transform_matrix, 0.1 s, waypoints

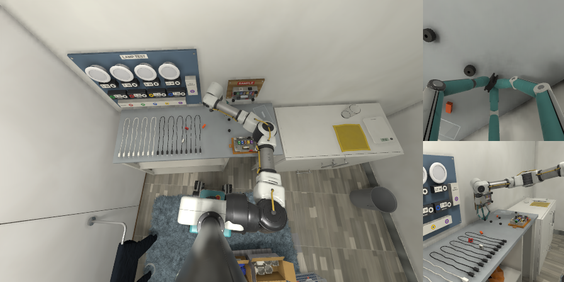R 705 -33 40, 9 -28 -96, 94 34 -1, 5, tips 0 -13 199, 4 5 198, -6 5 198. Base. Camera 109 9 1042, 34 4 -94, 10 -99 0
matrix: -0.329 0.940 0.087 0.705 0.897 0.340 -0.282 -0.033 -0.295 -0.015 -0.955 0.040; gripper: 0.005; thumb: 0.000 -0.013 0.199; index: 0.004 0.005 0.198; middle: -0.006 0.005 0.198
base: 0.000 0.000 0.000

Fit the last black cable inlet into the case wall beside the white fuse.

matrix: -0.656 0.750 0.081 0.664 0.726 0.657 -0.203 -0.039 -0.205 -0.074 -0.976 0.080; gripper: 0.000; thumb: 0.000 -0.003 0.195; index: -0.001 -0.005 0.195; middle: -0.001 -0.002 0.195
